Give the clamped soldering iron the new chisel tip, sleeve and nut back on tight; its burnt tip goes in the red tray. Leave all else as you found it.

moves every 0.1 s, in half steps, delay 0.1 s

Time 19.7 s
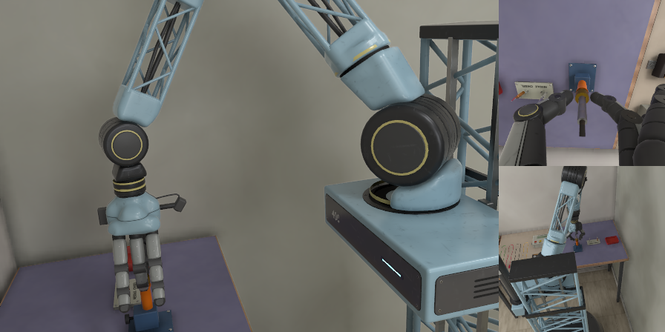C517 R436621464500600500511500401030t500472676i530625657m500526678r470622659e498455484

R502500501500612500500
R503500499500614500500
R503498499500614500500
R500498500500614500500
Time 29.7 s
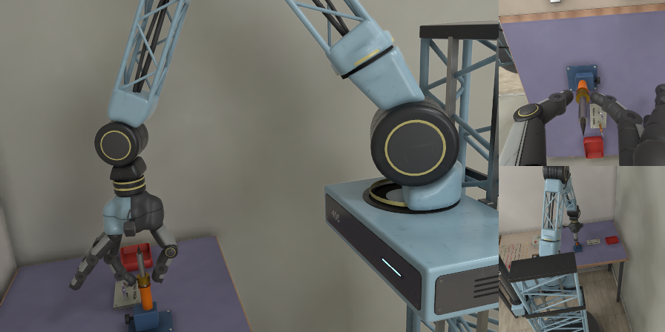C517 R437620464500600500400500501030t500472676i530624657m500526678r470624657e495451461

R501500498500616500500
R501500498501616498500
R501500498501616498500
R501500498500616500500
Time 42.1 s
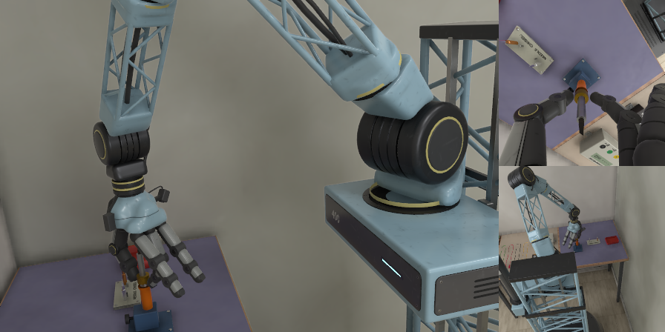C517 R436619464500600500579500439028t500473675i530622659m500525678r470625657e487462408

R498502499500516500500t500501500m500499500
Rt500506498i500501499m500490496r500498502
R501500503t500515494i500498502m500477490r500493506
Ri500493505
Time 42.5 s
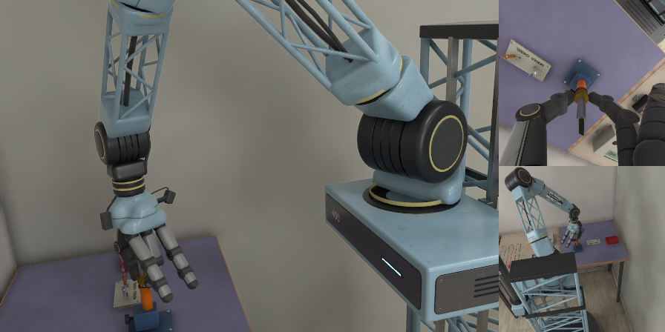C517 R436619464500600500571500430021t500476675i530621660m500520677r470624658e486466402

Rt500514495i500491507m500479492r500492506
Ri500492506r500492506
R501498503t500514495i500496503m500478491r500492506
Rr500492505
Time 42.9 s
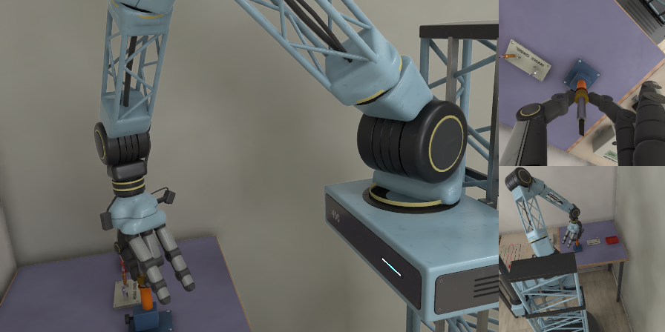C517 R436619464500600500572500430019t500477675i530609669m500519677r470614665e486466402

Rr500492505
Rt500516494m500474489r500492505
Rt500518493i500499500m500471487r500492505
R499498502500496500500t500521491m500467484r500492505
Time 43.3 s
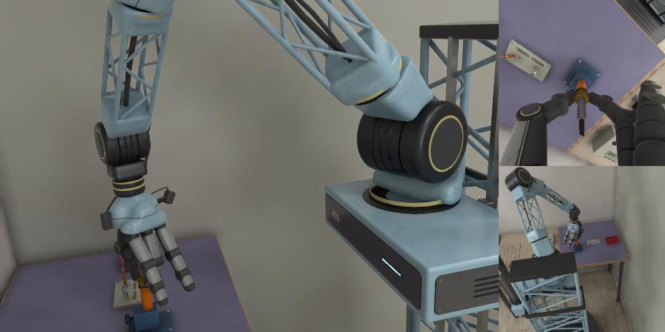C517 R436619464500600500572500430018t500477675i530609670m500519677r470605671e485466402

R499498502500478500500m500468484r500494503
R499498502500456500500t500520492i500495503m500469485
R500496500500430500500t500519492i500493504
R500496500502410501500m500470486r500498501
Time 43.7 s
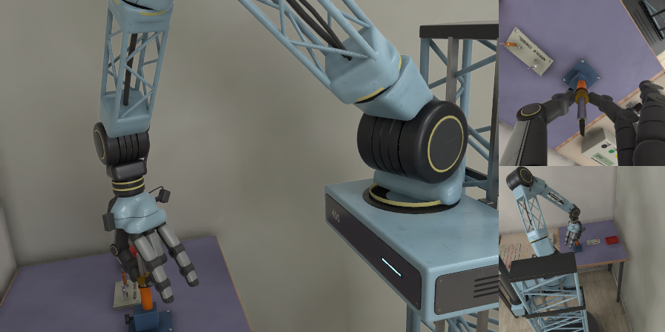C517 R436619464500600500585499447018t500478675i530605672m500519677r470597675e486465404

R500498500499400502500
R500496500499398502500t500518493i500497501m500471487r500498501
R500496500499398502500
R500496500499396502500i500497501
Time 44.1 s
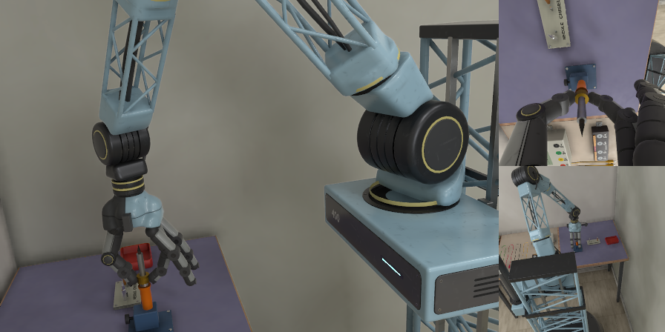C517 R436619464500600500599500515018t500478675i530599675m500519677r470596676e488459415

R500496500499394502500t500517493i500497501m500472487r500499500
R500496500499394502500i500496501
R501496498499392502500t500517494m500473488
R501496498500392500500t500516494
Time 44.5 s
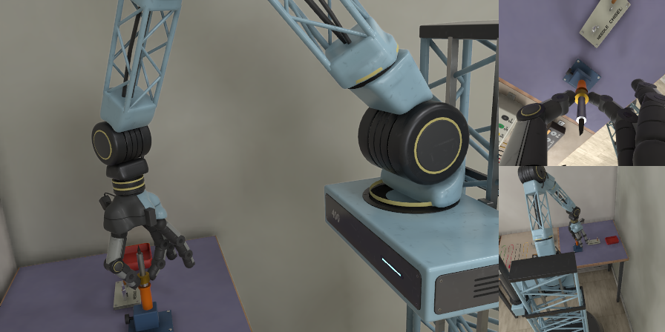C517 R436619464500600500561500579018t500478675i530595676m500519677r470595676e489455426

R503496499499392502500
R503496499499390502500m500474489
R502496501499388502500
R503496499500388500500t500515494m500476489
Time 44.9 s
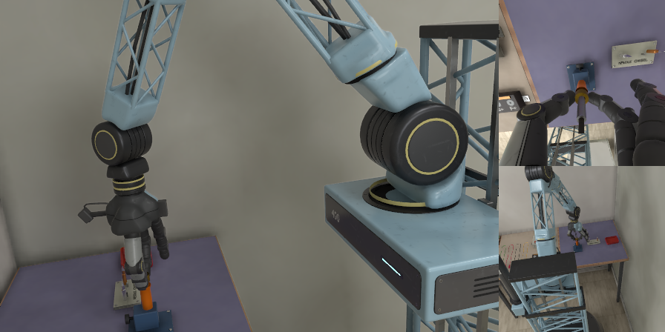C517 R436619465500600500486500599018t500478675i530594676m500519677r470595676e491452436

R502496501500388500500t500514495m500477490
R502500501498388499500t500513495m500478491
R502500501498388499500
R502500501500392500500
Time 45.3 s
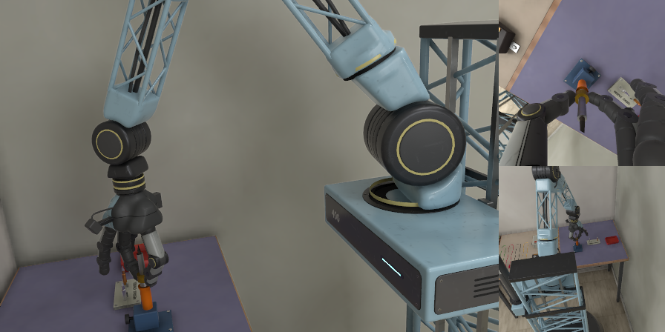C517 R437619465500600500418500558018t500478675i530594676m500519677r470595676e493450447

R502498501500414500500
R502496501500440500500
R502496501498470499500m500478491
hold
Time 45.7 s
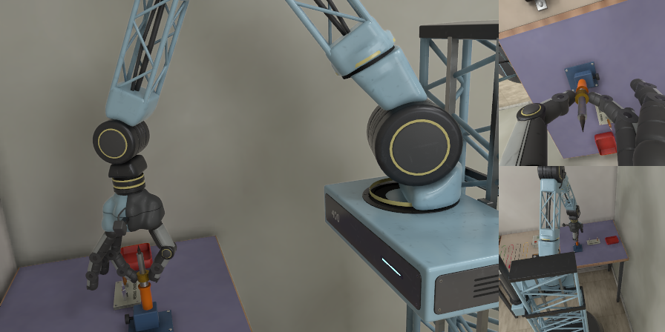C517 R437619465500600500400500505018t500478675i530594676m500519677r470595676e495450454

R500500500500500500500
hold
hold
R500502500
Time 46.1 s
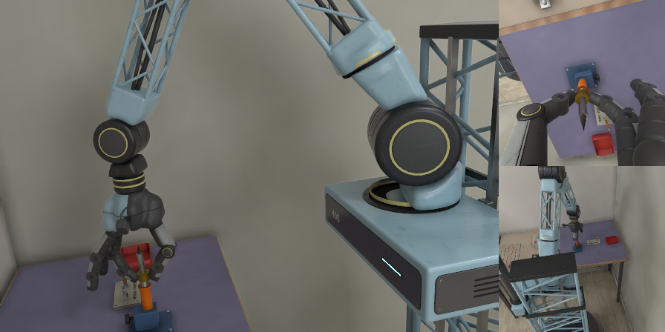C517 R437619465500600500400500504018t500478675i530594676m500519677r470595676e495450455

R500504500t500509497m500484494
Rt500503499m500494498
Rt500499500m500501500
hold
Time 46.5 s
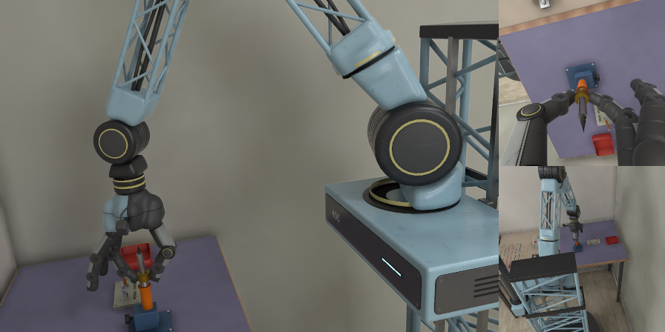C517 R437619465500600500400500504020t500477675i530594676m500520677r470595676e495450455

Rt500499500
Rt500499500m500501500
Rt500497500i500504498m500503500r500504498
Rt500495500m500505500
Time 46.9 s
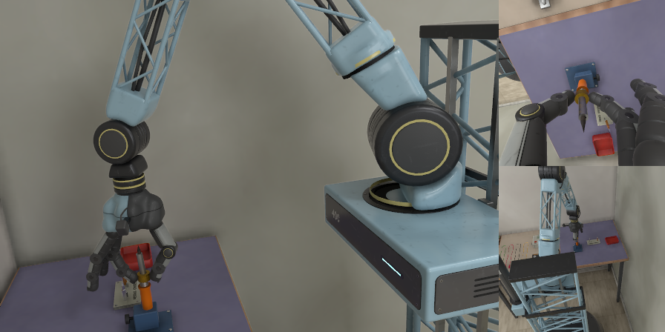C517 R437619465500600500400500504023t500475675i530594676m500522678r470595676e495450455

Rt500497500
Ri500511495r500511494
Rt500499500i500514492r500518489
Ri500519488r500519488
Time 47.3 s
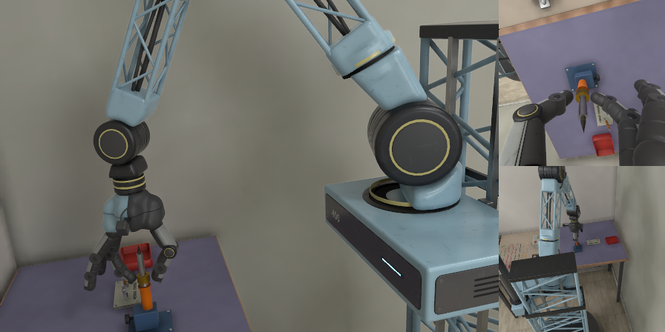C517 R437619465500600500400500504031t500472675i530602672m500526678r470603672e494450455

R498500499i500517488r500516489
Ri500513491r500510492
Rr500506495
Ri500504497
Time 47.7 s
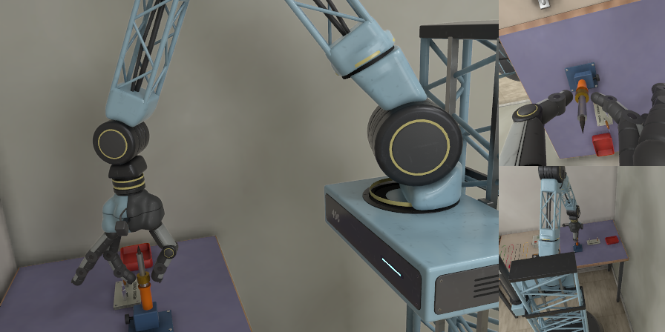C517 R436619465500600500400500504032t500471675i530622659m500527678r470622660e494450455

Rr500502498
R500500500500496500500
R500498500500488500500r500501499
R500494500499474502500
R500490500499454502500
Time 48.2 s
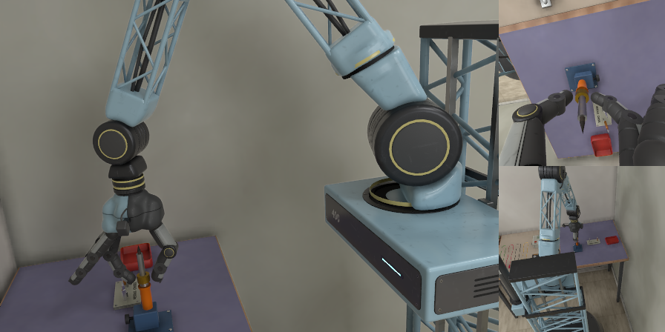C517 R436619465500600500400500500032t500471675i530625657m500527678r470624657e494450455

R502488501499436502500
R502486501499424502500
R502484501498418503500
R500484500498416503500
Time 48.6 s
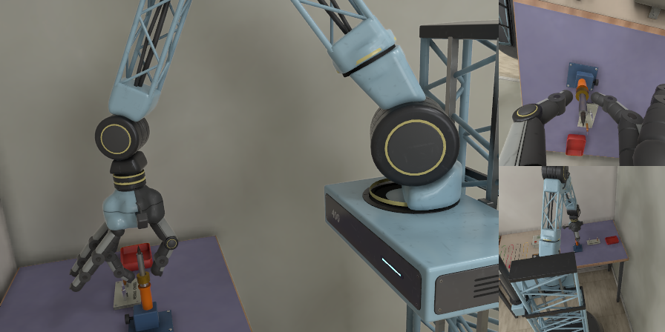C517 R437617465499600499409499459032t500471675i530625657m500527678r470625657e498449461

R499484502498414503500t500502500m500497500
R499484502499414502500t500504500m500496500
R501484503497416501500
R500484500497416501500t500502500m500496499r500499501
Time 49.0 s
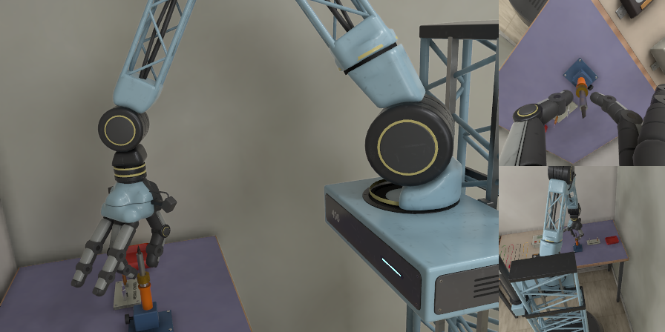C517 R437614465498600497450497414028t500473675i530625657m500525678r470625657e502448470

R499484502497414501500t500511497i500497503m500482494r500495505
R499484502496414500500t500501501i500500499m500499501r500501500
R499486502496420500500t500508498i500498501m500490497r500497502
R499488502498430499500t500496502i500502498m500507503r500502498
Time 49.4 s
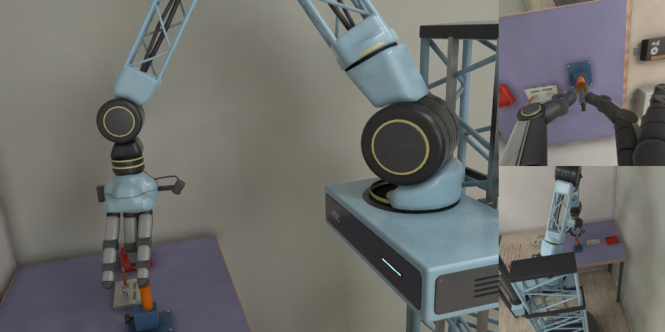C517 R437610464501600495509495401013t500479674i530623659m500516676r470623659e505449479

R498490499498446499500t500497501m500506502r500503497
R498494499498464499500m500508502r500503497
R499498502498480499500m500503501r500505496
hold
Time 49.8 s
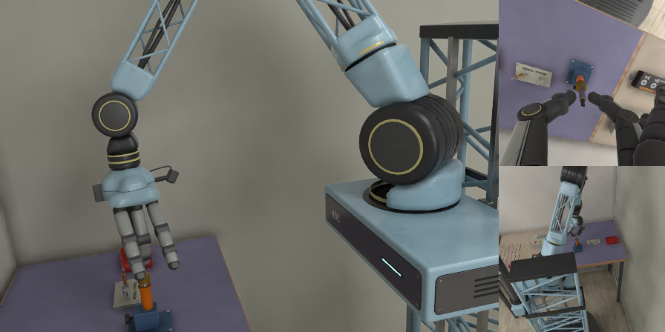C517 R436608465503600494548493413021t500477676i530625657m500522678r470621660e506450485

hold
Rm500499499
hold
hold
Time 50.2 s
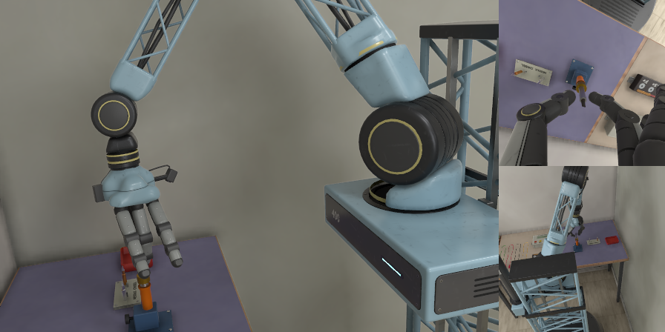C517 R436608465504600494551493414022t500476676i530625657m500522678r470624658e506450486

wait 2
R501498498t500503500m500497500r500501499
R502498497t500505500m500496500
Rm500496500
Rt500505500m500496500
Rt500504500m500496500
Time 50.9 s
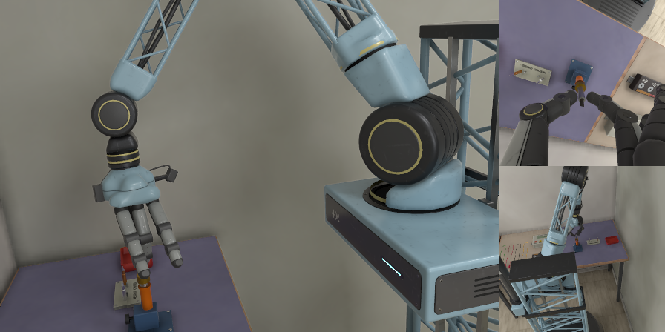C517 R437608464504600494551493414015t500480676i530625657m500518678r470623659e506450486

Rt500504500m500496500
Rt500505500m500496500
Rt500501500m500499500
R500496500t500504498i500497503m500493497r500500499
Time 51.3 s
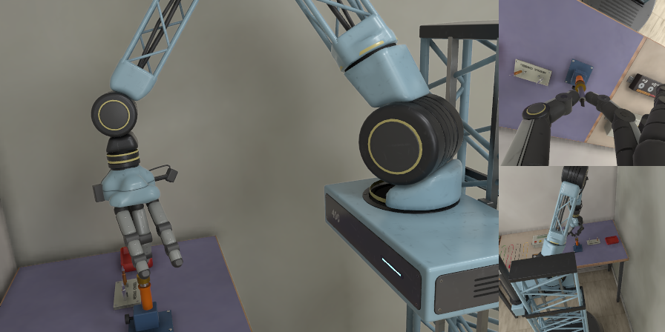C517 R437608464504600494551493414009t500483676i530625657m500516678r470623659e506450486

R500492500t500508496i500493506m500486494r500496503
R500490500t500511495i500493506m500483492r500493506
R500492500i500492506m500484493r500493505
R500494500i500492506m500483493r500495504
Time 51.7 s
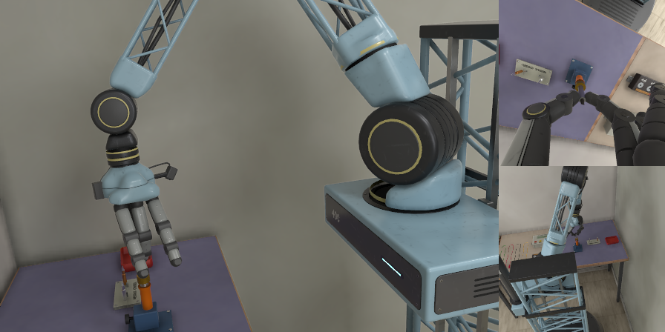C517 R437607464504600494551493414006t500484675i530619662m500514677r470615665e507450486

R500494500i500492506r500495503
R500492500i500492505r500494504
R500490500i500492505
R500480500i500492505r500494504
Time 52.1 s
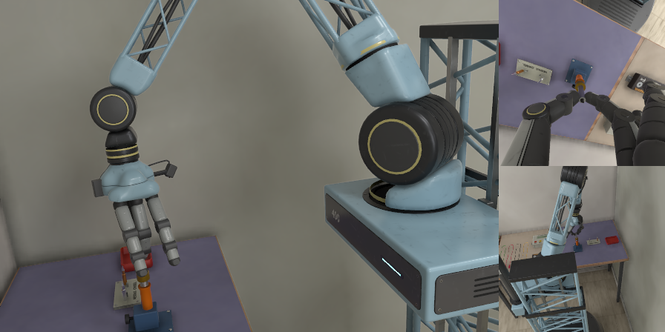C517 R437605464504600494551493414006t500484675i530609669m500514677r470608670e508449485

R500468500i500492505
R501446498i500492504
R503426499i500495502r500499500e551472484
R503414502e560468477
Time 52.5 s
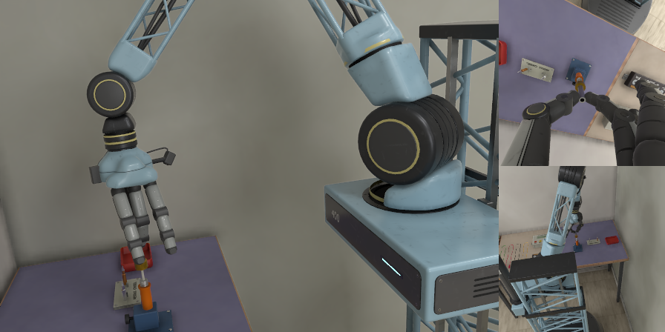C517 R437597464504600494551493414006t500484675i530599674m500514677r470603673e513446483

R510416506i500496502e560470473
R535446523r500497501
R559486542
R569534548r500495502
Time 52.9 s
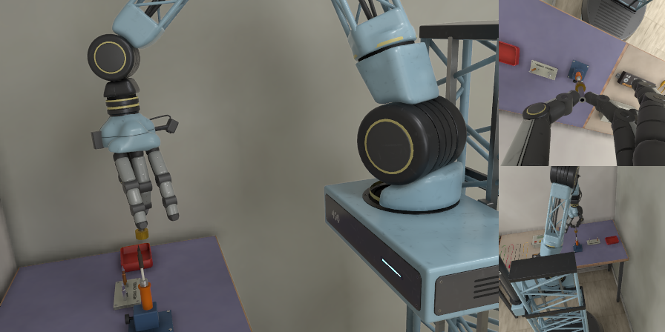C517 R441583467503600494551493414006t500484675i530595676m500514677r470601673e526440478

R557570541r500495502
R543592530
R534600525
R530602520
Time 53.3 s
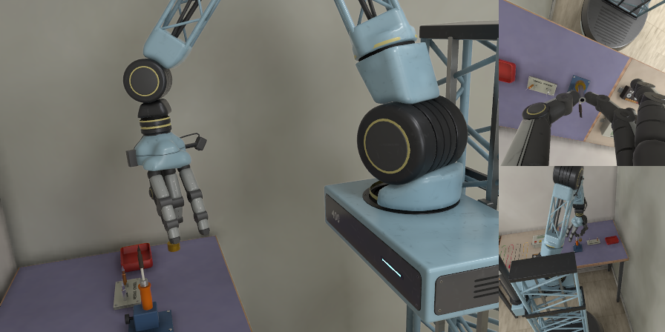C517 R452598475504600493551492414006t500484675i530595677m500514677r470596675e527440482

R528602519
R527600518
R523596516
R517586510
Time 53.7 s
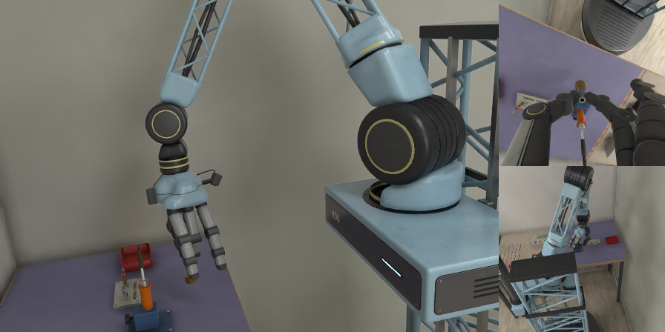C517 R458619479504600493551492414006t500484675i530594677m500514677r470596676e515449492

R509574505
R503554502
R500540500
R500526500
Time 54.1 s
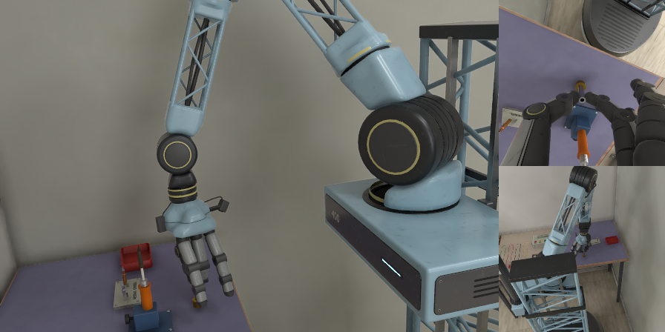C517 R460633480504600493551492414006t500484675i530594677m500514677r470596676e502457495

R500520500
R500510500
R500504500
hold
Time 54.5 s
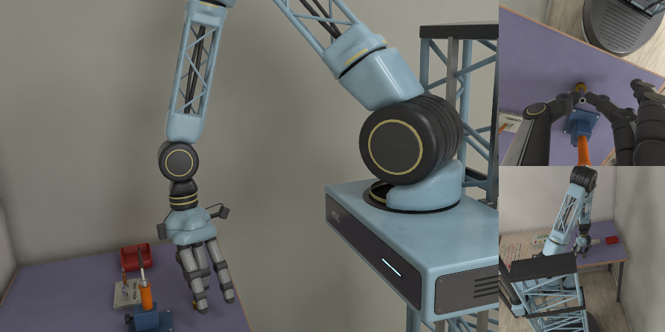C517 R460636480504600494551493414006t500485675i530594677m500514677r470596676e498459495

hold
R500502500500502500500t500507497m500488495r500499501
R501500498t500503499m500496499r500499500
Rt500499500m500501500r500500499
R500500500r500501500
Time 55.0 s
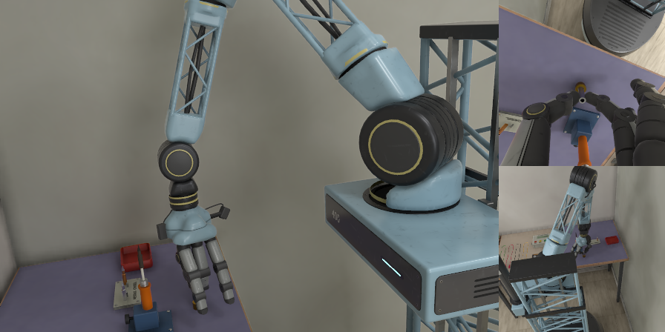C517 R460636480504600494550493414007t500484675i530594677m500515677r470595676e498459495

Rt500499500r500501500
R500498500t500499500m500500499
R500490500t500497500m500502500
R500476500t500492500i500510495m500507500r500509495
